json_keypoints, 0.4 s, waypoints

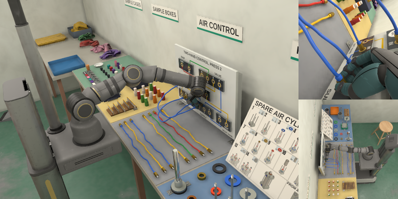R 639 4 89, 28 -1 -96, 4 100 0, 9, tips 15 28 104, 20 49 105, 4 50 105. Base. Camera -79 -1129 881, 33 82 -48, 89 -43 -12
{"arm": {"points": [605.3, 4.9, 203.8, 638.0, -10.7, 88.5, 639.2, 18.2, 88.6], "thumb": [15.2, 27.7, 104.3], "index": [19.5, 48.7, 105.0], "middle": [3.6, 49.8, 104.7]}, "base": [0.0, 0.0, 0.000]}

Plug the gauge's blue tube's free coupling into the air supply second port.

{"arm": {"points": [599.3, 5.1, 202.5, 636.5, -14.6, 88.8, 637.8, 20.7, 88.6], "thumb": [15.2, 23.4, 104.5], "index": [18.2, 54.0, 105.2], "middle": [3.6, 54.7, 105.0]}}
